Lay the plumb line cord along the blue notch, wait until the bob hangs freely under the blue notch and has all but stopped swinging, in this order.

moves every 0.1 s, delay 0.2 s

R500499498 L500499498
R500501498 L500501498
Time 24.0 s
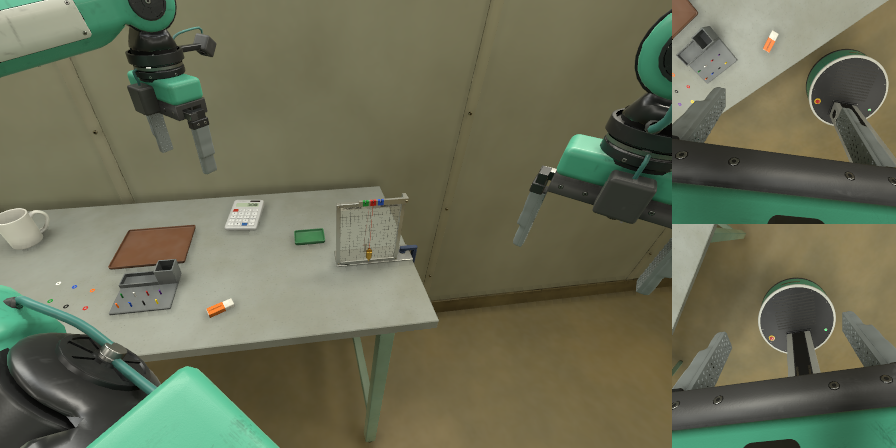C537 R568567319500600500579500439110e626517246 L441564376501600501579500439110e371527316

R500506498e499508502 L500506498e501507502
R500513498e499515501 L500513498e501515502
R501520499e499522501 L500519498e501522502
R501524499e500525502 L500524499e500524502
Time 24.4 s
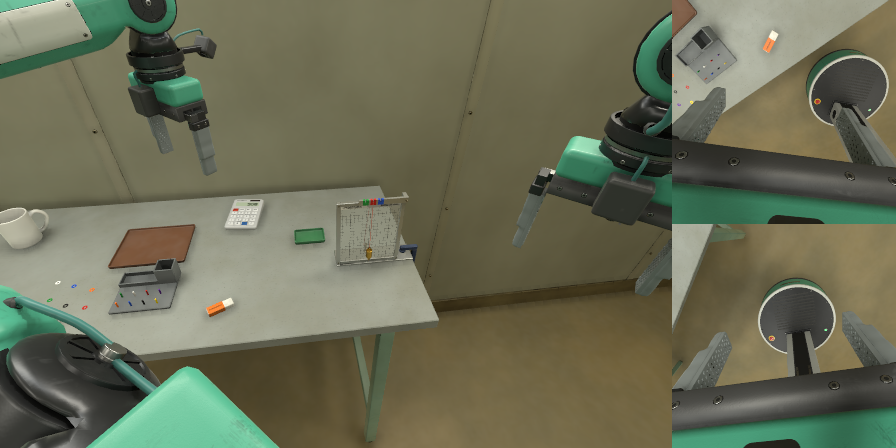C537 R568567319500600499579500439110e626516246 L441565376501600501579500438110e371526316

R500528498e501527502 L500527498e500525502
R500525498e500524502 L500524498e500524502
R500521498e500522501 L500520498e501522502
R500519498e499521501 L500519498e501521502
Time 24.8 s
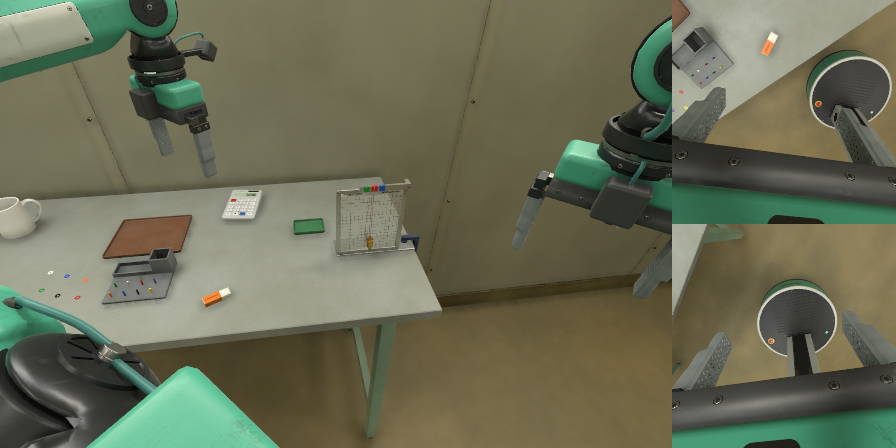C537 R568568319500600499579500439110e626517246 L441566376501600500579500438110e371526316

R500520498e499522501 L500520498e501522502
R500521499e500523501 L500521498e501523502
R500522499e500524502 L500521498e501523502
R500521498e500523501 L501520498e501522502
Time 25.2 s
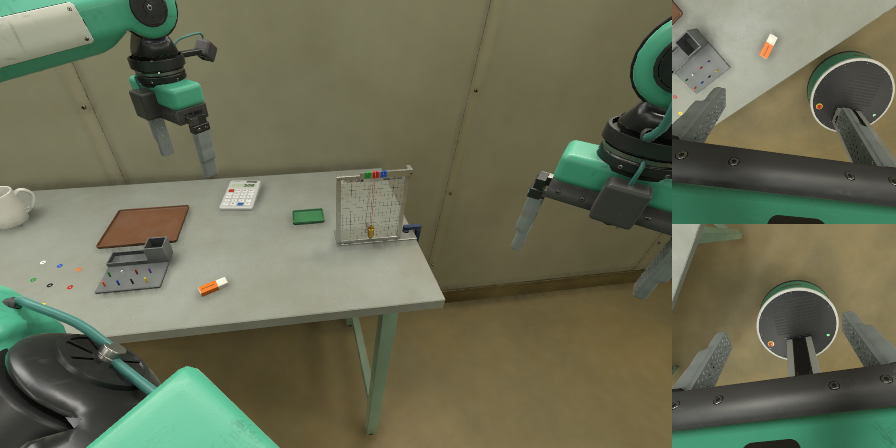C537 R568568319500600499579500439110e626516246 L441566376501600501579500438110e371526316

R501520498e500522501 L500519499e501522502
R501519498e499521501 L500519498e501522502
R500517499e499520501 L500517498e501521502
R500511499e498516501 L500511498e502517502
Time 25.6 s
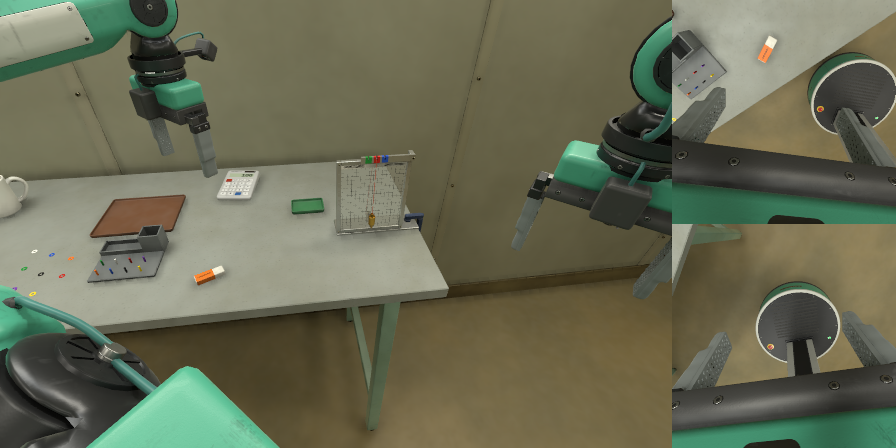C537 R568568319500600499579500439110e626517246 L441566376501600501579500438110e371526316

R500504498
hold
L500499498
hold
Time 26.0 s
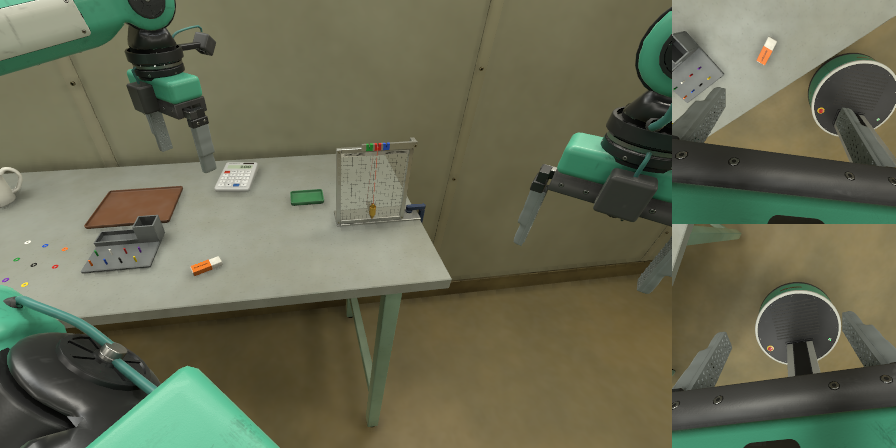C537 R568566319500600499579500439110e626517246 L441564376501600501579500438110e371527316

hold
L510502500502498499496
L522506501505495499489
L534509502508493498500
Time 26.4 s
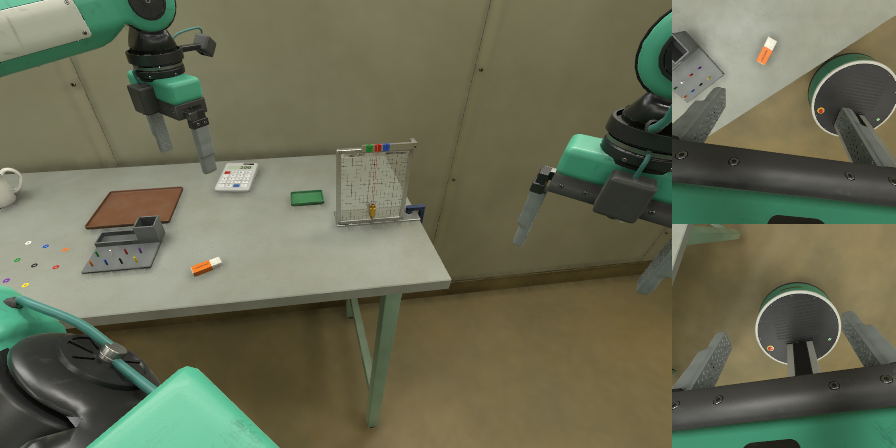C537 R568566319500600499579500439110e626517246 L441564376501600501579500439109e371527316

L543512503510491498492
L549514505511490497500
L551516506512489497492e525474518
L552516506513488496500
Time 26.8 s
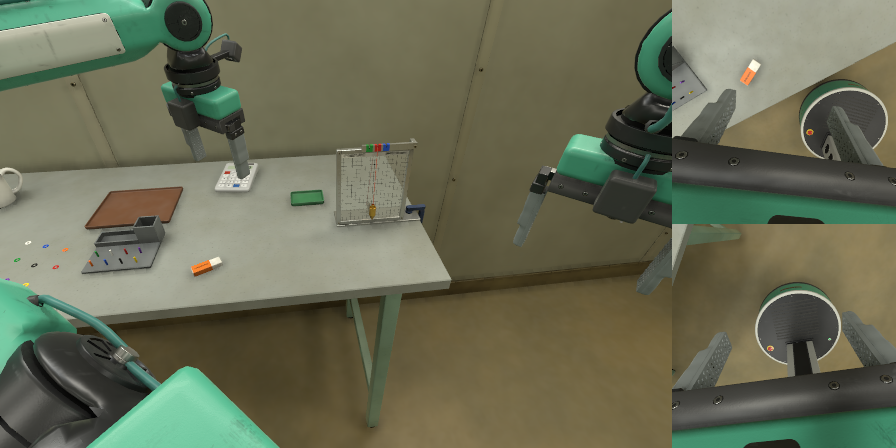C537 R568566319500600499579500439110e626517246 L456569378502599512585505448091e375525321

L552516506513488496492
L552518508513488496500
L551519509513489496492
L550520510513489496500
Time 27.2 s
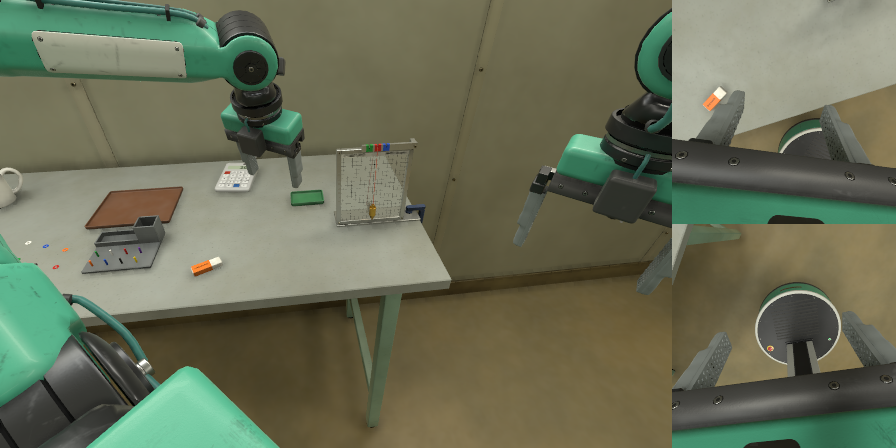C537 R568566319500600499579500439110e626517246 L477576381503595530593508465075e388512329

L549521511513489496492
L548523512513489496500e561494531
L547525513513489496492e553515539
L544528516513489495500e549529543
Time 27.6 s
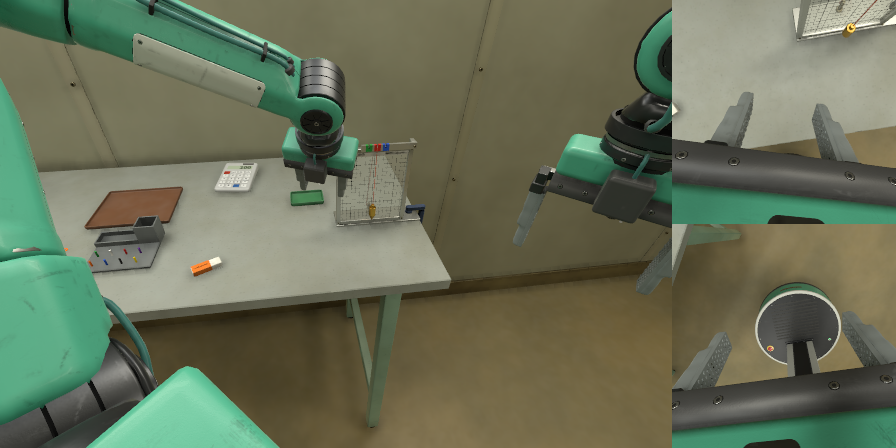C537 R568566319500600500579500439110e625517246 L500586387500587549598509485059e418498341

L542530518513489495492e549536541
L537533521513489496500e547542538
L531535523513489496497e548537529
L522535524511492497500e543529520
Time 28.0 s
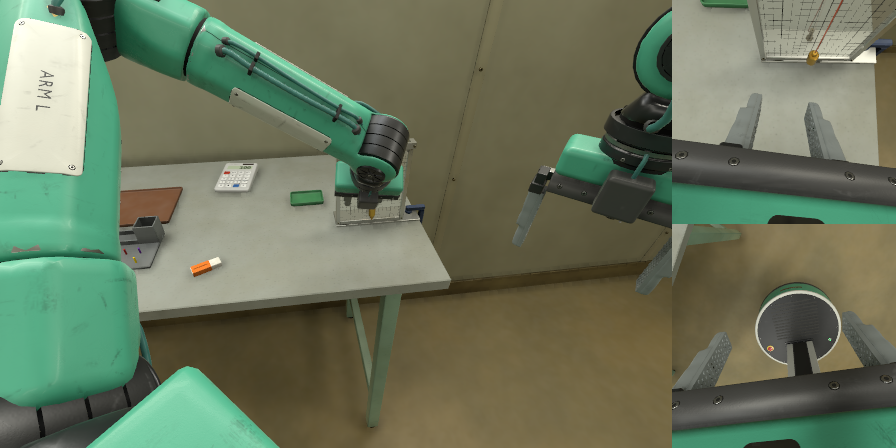C537 R568566319500600499579500439110e625517246 L515597393496579561600505500043e434507353

R500499498 L514532523508495498500e534522513
L506525519504497499500
L501518514
L500509507
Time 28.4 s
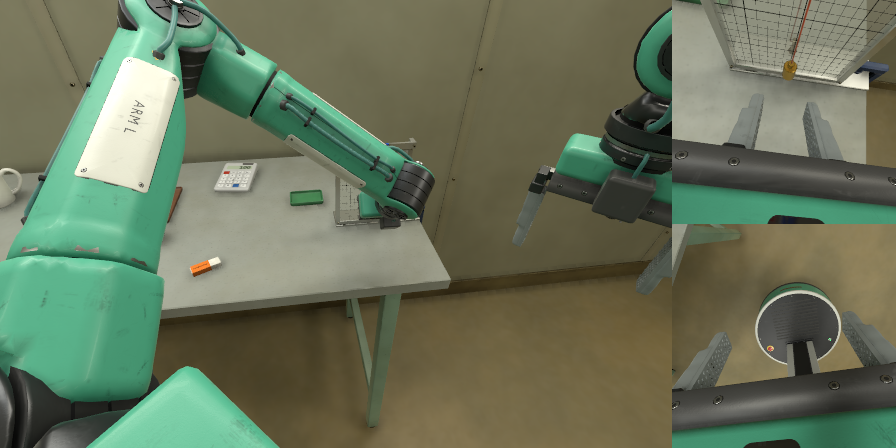C537 R568566319500600499579500439110e625517246 L523612403491571570599501512040e450519362

hold
hold
hold
hold
hold
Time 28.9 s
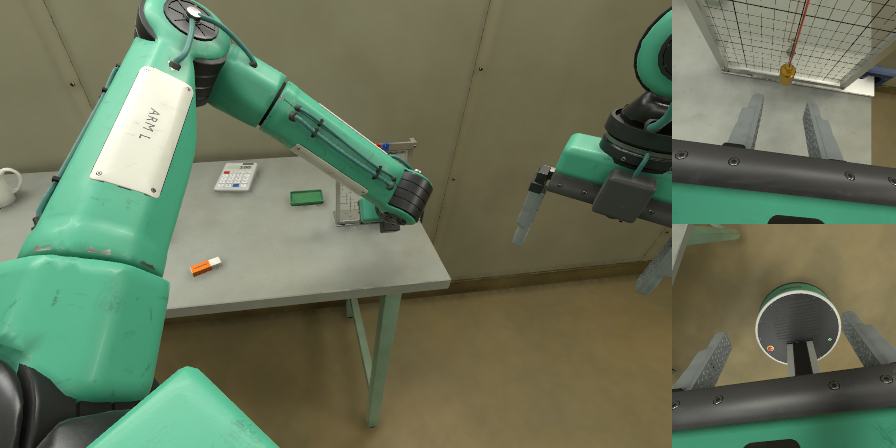C537 R568566319500600499579500439110e625517246 L524615406491571570599500512040e453522363

L499498499
hold
L499498498
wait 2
L499502508500500500495
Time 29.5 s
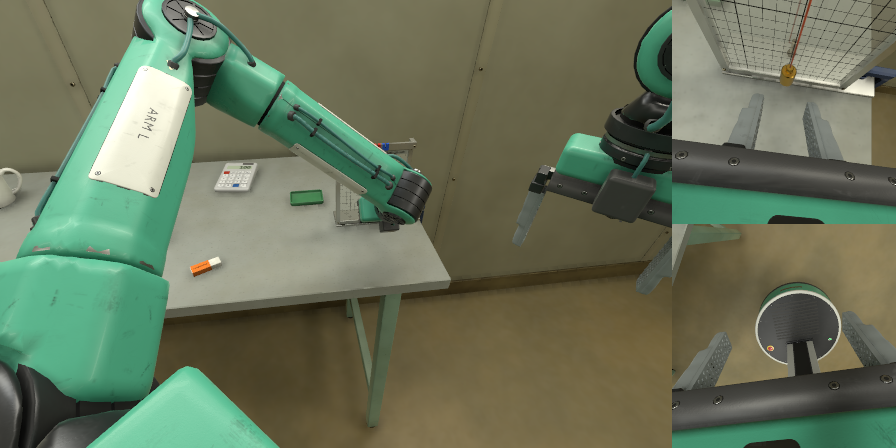C537 R568566319500600499579500439110e625517246 L523615405491571570599500512040e453522363

L498505517500500500489
L497507522
L497505520
L498503514
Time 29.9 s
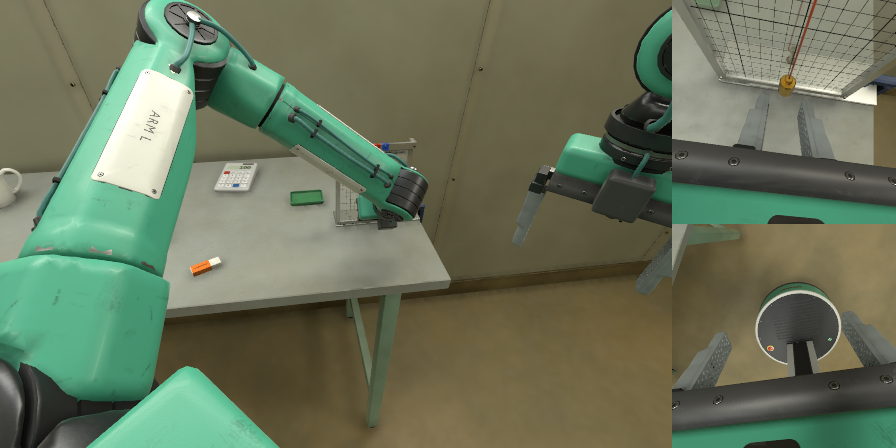C537 R568566319500600499579500439110e625517246 L523617410491571570599500512029e452524364

L499501507
hold
L500499500
L500499499501500500471
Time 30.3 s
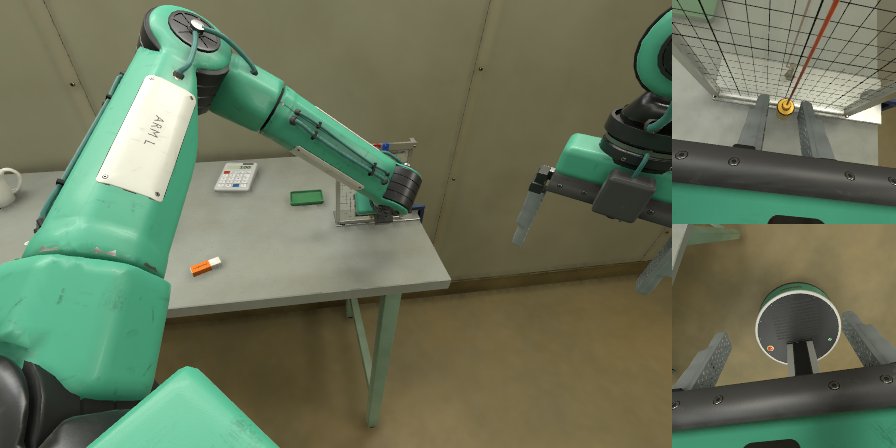C537 R568566319500600499579500439110e625517246 L522618416491571570599500512029e452526365

hold
hold
hold
L501498497
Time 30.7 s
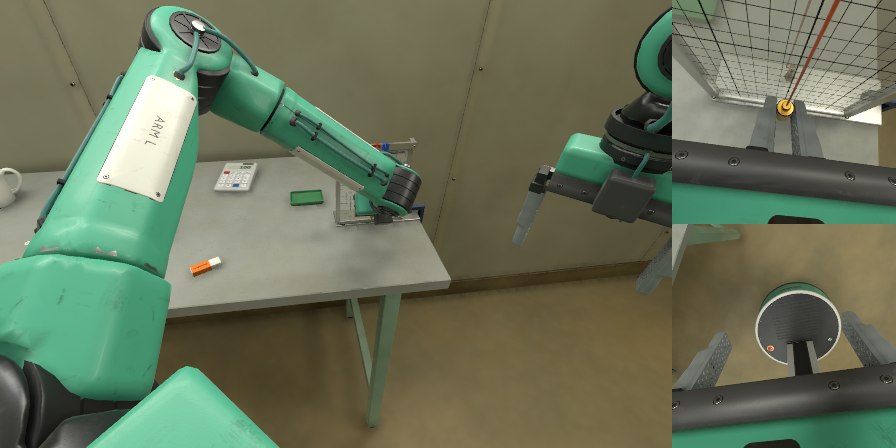C537 R568566319500600499579500439110e625517246 L522619416491570570599500513015e452526365

L501497489
L503496479
L504492467499500500500
L505487458498500500500
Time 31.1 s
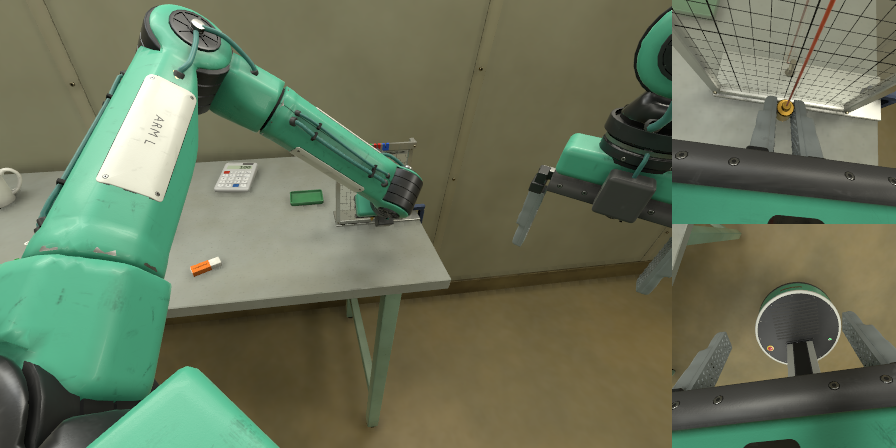C537 R568566319500600499579500439110e625517246 L522618412491570570599500512015e453525364

L505479454496500499500
L505472455493499499500
L505465459492499499500
L505460464492500500500
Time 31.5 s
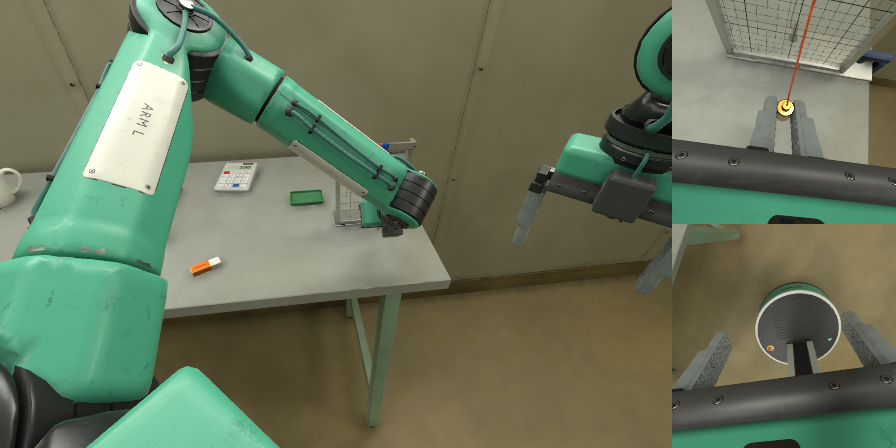C537 R568566319500600499579500439110e625517246 L524612397492573568599499512015e452520362

L504456470492500500500
L503452476492500499500e485483489
L502449485491499499500e482486490
L501447493491499499500e483487490
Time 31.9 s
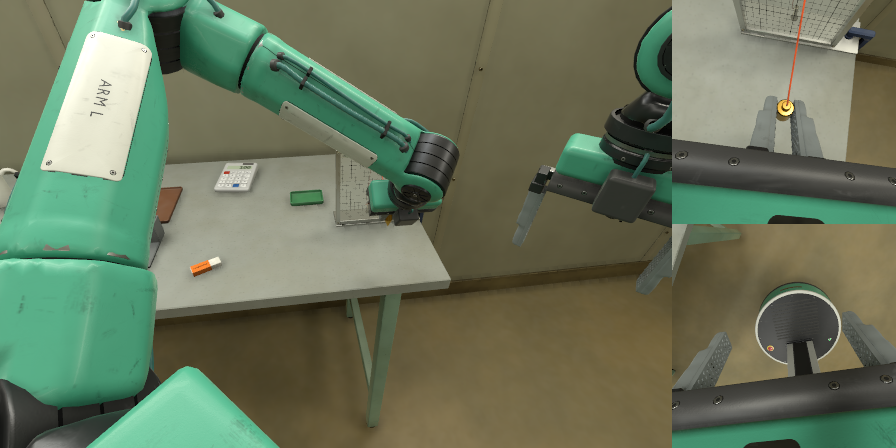C537 R568566319500600499579500439110e625517246 L526596383493581559599500512015e448511358

L500447501492500499500e485488491
L500448507493500499500e488491492
L499450515493500499500e491494494
L498453521494500499500e496496496
